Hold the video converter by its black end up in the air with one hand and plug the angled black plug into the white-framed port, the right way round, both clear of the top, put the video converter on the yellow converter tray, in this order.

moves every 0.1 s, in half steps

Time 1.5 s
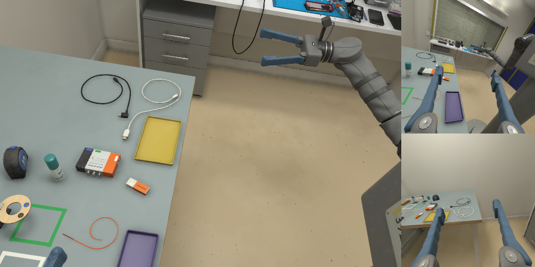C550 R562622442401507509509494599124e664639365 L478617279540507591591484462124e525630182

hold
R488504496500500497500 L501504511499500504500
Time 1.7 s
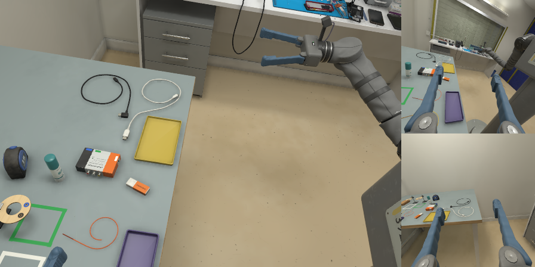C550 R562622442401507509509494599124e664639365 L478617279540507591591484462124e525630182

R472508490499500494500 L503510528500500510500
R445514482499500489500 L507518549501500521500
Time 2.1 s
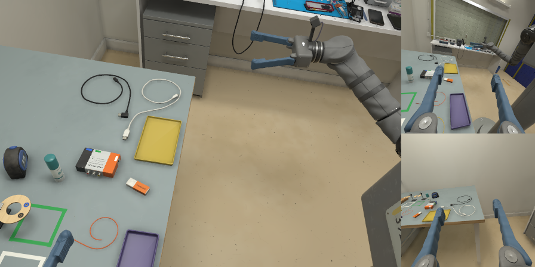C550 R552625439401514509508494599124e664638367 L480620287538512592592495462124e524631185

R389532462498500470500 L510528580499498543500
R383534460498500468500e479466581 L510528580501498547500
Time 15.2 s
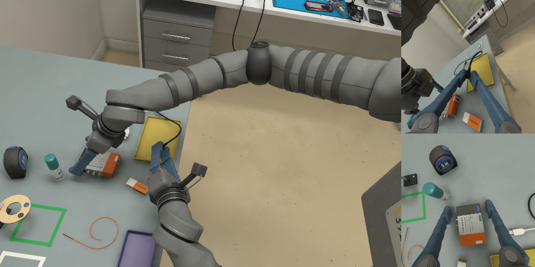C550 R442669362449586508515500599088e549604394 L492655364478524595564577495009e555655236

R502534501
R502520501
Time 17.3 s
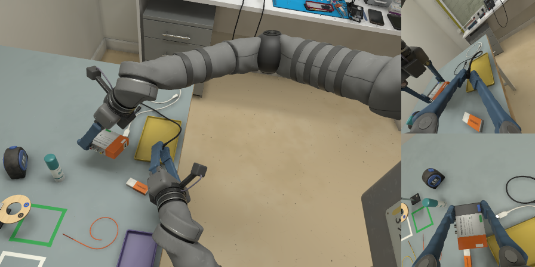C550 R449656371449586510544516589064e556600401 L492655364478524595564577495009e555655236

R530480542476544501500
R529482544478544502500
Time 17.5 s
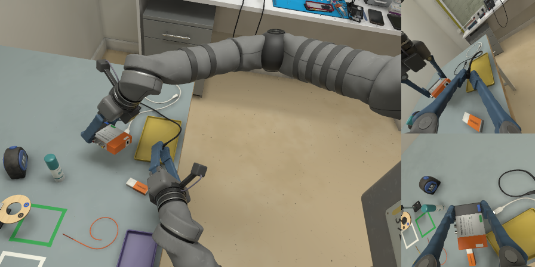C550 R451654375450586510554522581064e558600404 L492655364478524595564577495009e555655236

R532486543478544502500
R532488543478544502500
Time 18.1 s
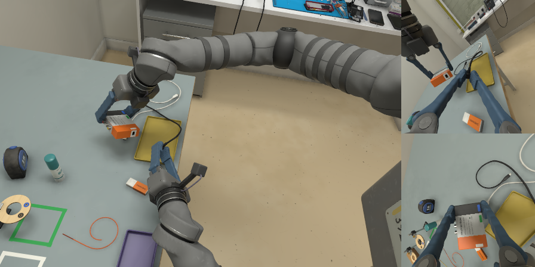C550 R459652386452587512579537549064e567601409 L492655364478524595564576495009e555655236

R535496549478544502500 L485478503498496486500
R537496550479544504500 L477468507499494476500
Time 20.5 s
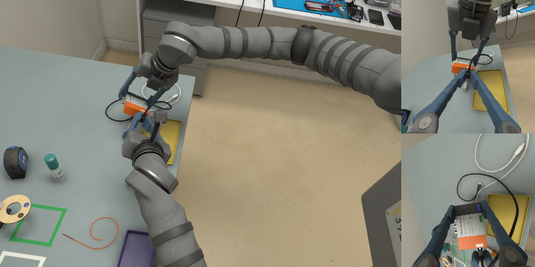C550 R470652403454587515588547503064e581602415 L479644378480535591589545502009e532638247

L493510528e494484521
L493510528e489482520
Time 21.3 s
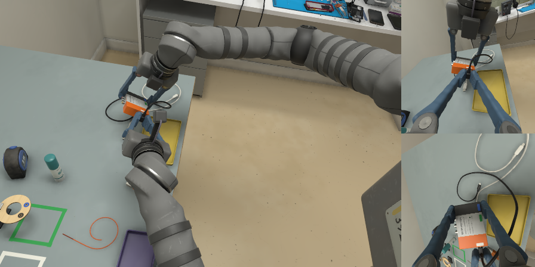C550 R470652402454587514588547502064e581602415 L479645379479535591589546503009e530636246

hold
R501500498
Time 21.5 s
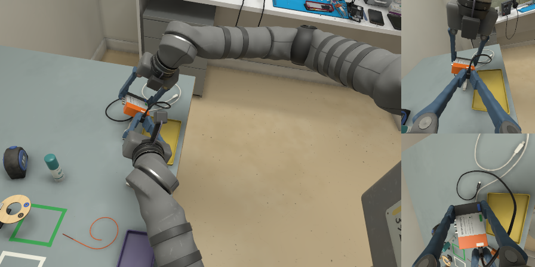C550 R471652402454588514588547502064e581602415 L479645378479535591589546503009e530637245

L500496497
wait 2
L498502506
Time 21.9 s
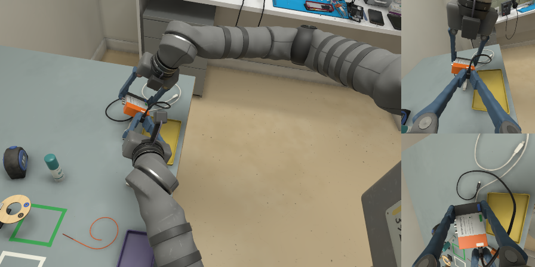C550 R471651401454588513588547502064e581602415 L479644378479535591589546503009e530637245

L496508512
L494512521
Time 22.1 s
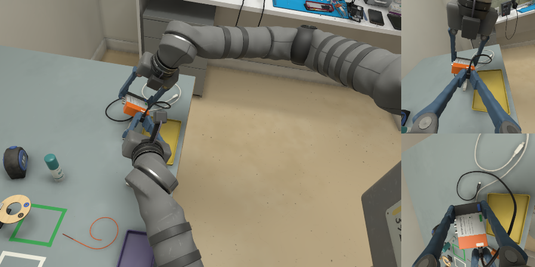C550 R471652402454587514588547502064e581602415 L479645379480535591589546502009e530637246

L494514523
L494514526
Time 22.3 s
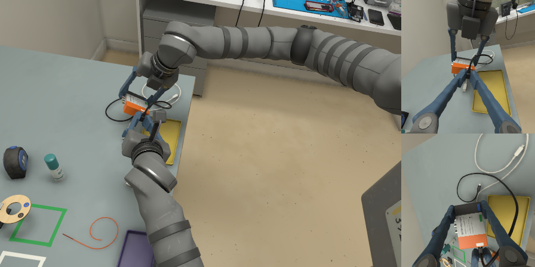C550 R470652404454587516588547502064e581602415 L479646380480535592589546502009e530636247

L494512526
L496510525
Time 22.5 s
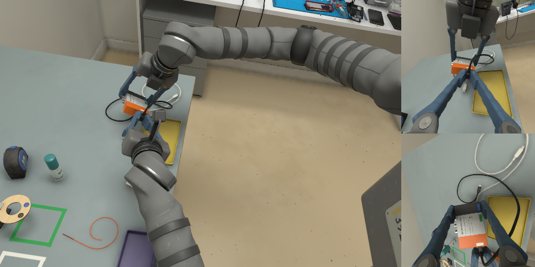C550 R470652404454587516588547502064e581602415 L478646381480535591589546502009e530636248

L495508522
L497506520
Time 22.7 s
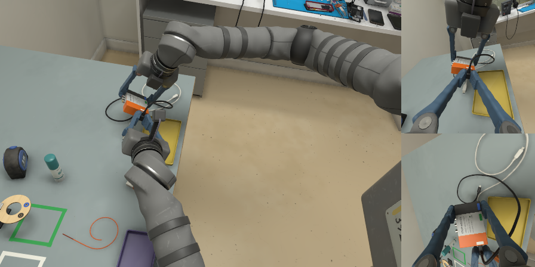C550 R470652404454587516588547502065e581602415 L478647382480535591589546502009e530635249

hold
hold
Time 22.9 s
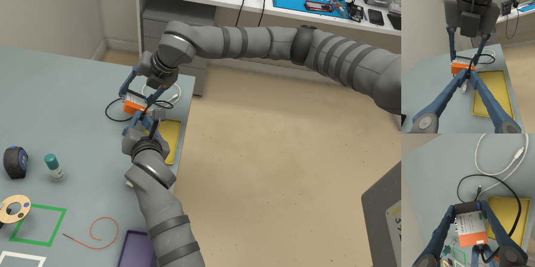C550 R470652405454587516588547502064e581602415 L478647382480535591589546502009e530635249

hold
L499496504
L502492494
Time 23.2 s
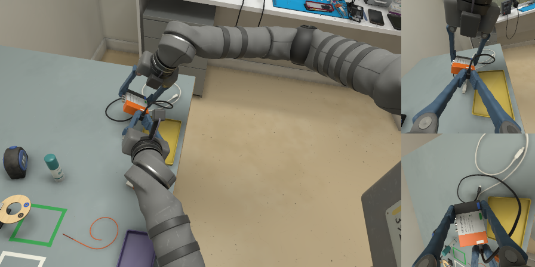C550 R470652405454587516588547502064e581602415 L478647382479535591589546502009e530635249

L505488484
L505486481
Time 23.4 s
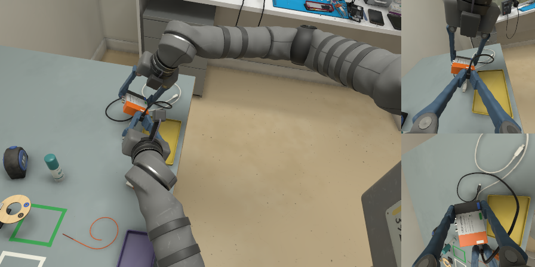C550 R470652403454587515588547502064e581602415 L478646380479536591589546502009e530636248

L504488485
hold
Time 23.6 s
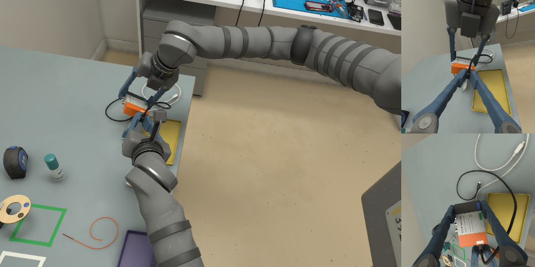C550 R471651401454588513588547502064e581602415 L479646379479536591589546503009e530636246

L502494494
L501496496
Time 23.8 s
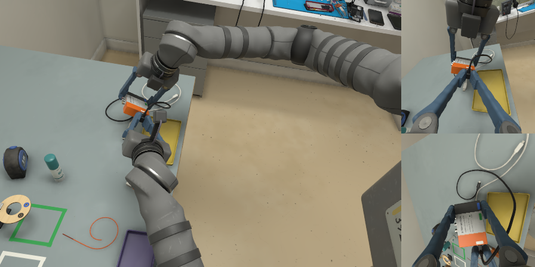C550 R471651401454588513588547502064e581602415 L479645379479536591589546503009e530636246

R499502504
hold
L500500500500500500500
hold
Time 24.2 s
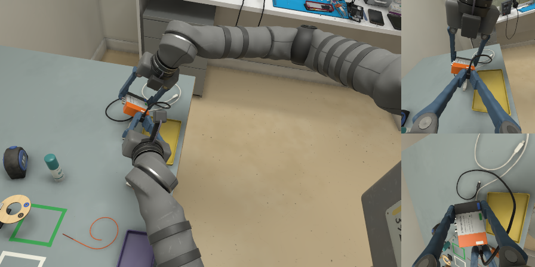C550 R471651401454588513588547502064e581602415 L479645379479536591589546503009e530636246

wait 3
L500500500
hold
hold
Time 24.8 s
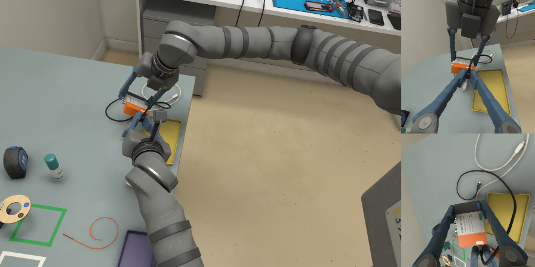C550 R471651402454588513588547502064e581602415 L479645379479536591589546503009e530636246

hold
L501498498500500500515
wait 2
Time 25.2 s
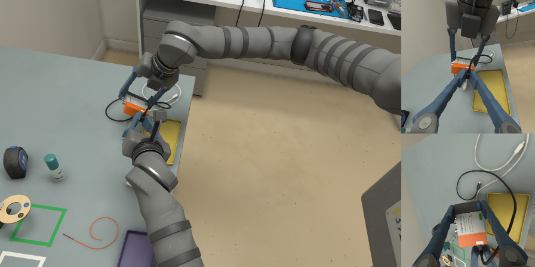C550 R471652402454587514588547502064e581602415 L479645379479536591589546503009e530636246

hold
hold
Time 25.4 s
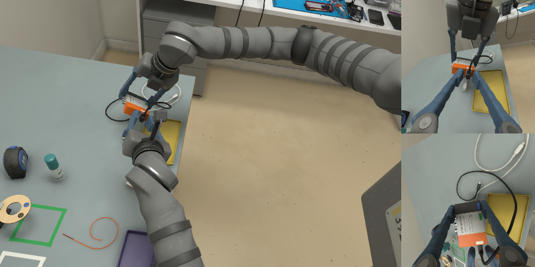C550 R471652402453587514588547503064e581602415 L479645379479536591589546503024e530636246

hold
L500502497
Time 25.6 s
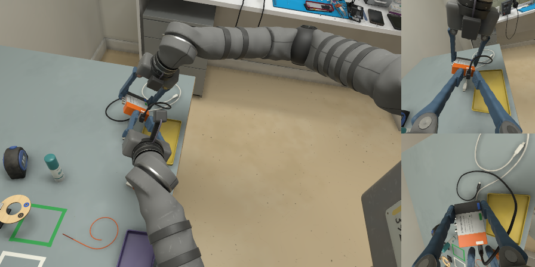C550 R471652402453587514588547503064e581602415 L479645379479536591589546503024e530636246

L502494481
L507486459502500501500
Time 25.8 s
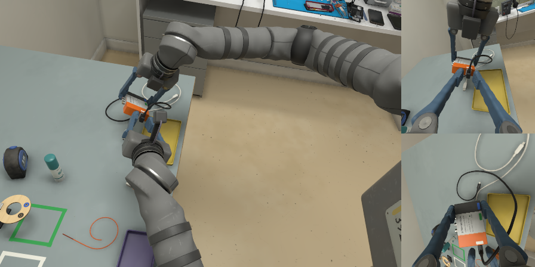C550 R471652402453587514588547503064e581602415 L479645378479536591589546503024e530636246

R501498496502494501500 L510476431
R505500491503486503500 L511472409
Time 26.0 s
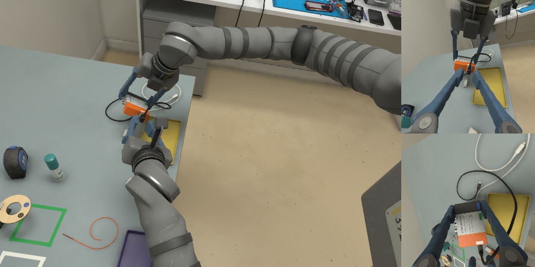C550 R471652402453587514588547503064e581602415 L480643373479535591589546503024e530638241

R508500486506476505500 L509472389
R511502483508468506500 L508474378
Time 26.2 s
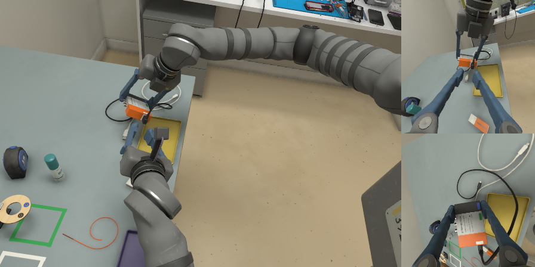C550 R471652401451587513587548509064e583602416 L480641365478535591589546503024e529640233

R511500480509462508500 L502478379
R512502479509456508500 L499482389e501508400
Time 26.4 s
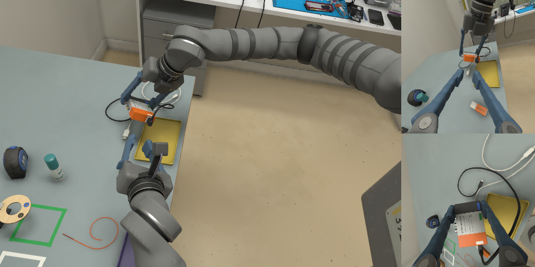C550 R472652399448585509584549523064e585602417 L481638352478535591589546503024e529642223

R512502479511454509500 L497488411e503504420
R511502480511452509500 L498492432e502502440
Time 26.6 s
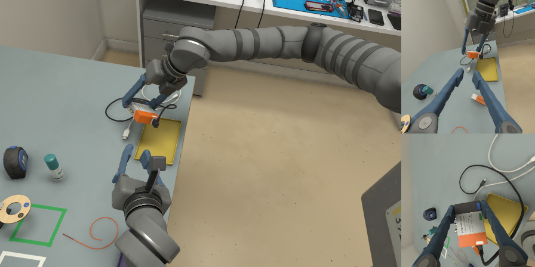C550 R473652397445583504579550535064e588601418 L480637345478535591589546503024e529643216

R511502480511452509500 L498494458e500498462
R511500480511452509500 Le499498482
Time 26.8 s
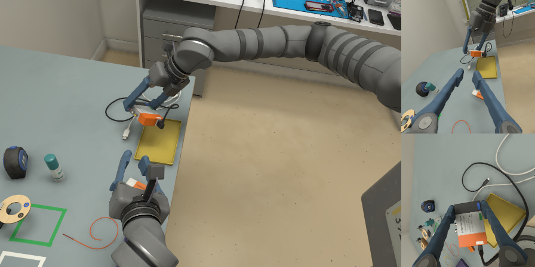C550 R474653395443582499572551548064e591600419 L480637341479535591589546503024e529643212

R512502482511454509500
R511502480511454509500
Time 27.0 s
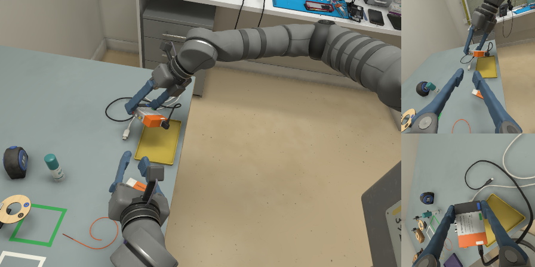C550 R475653394441581494563551559064e593599420 L480637341479535591589546503024e529642211

R511502480512452507500
R511502480512452507500
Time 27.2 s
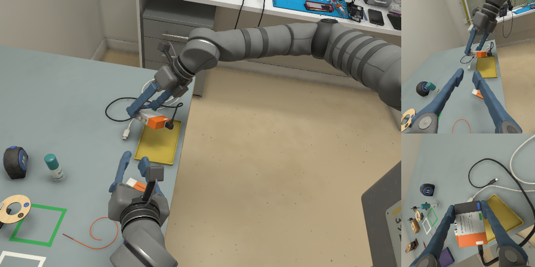C550 R476653392441580489553549569064e595599420 L480637341479535591589546503024e529642211

R511502483511452509500
R511502483512454510500
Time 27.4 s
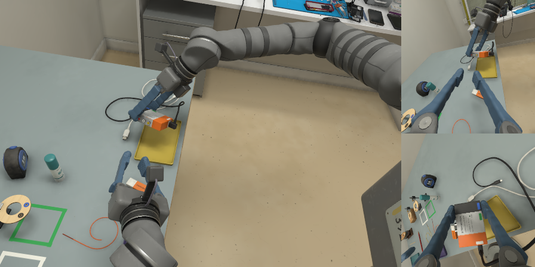C550 R477653391441579485545548575064e596598421 L480637341479535591589546503024e529642211

R511504483512454510500
R509504482511452509500
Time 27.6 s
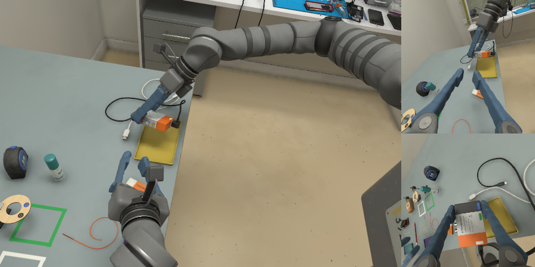C550 R478654389441578479530546584064e598597421 L480637341479535591589546503024e529642211

R511504483512452507500
R511504483511452509500
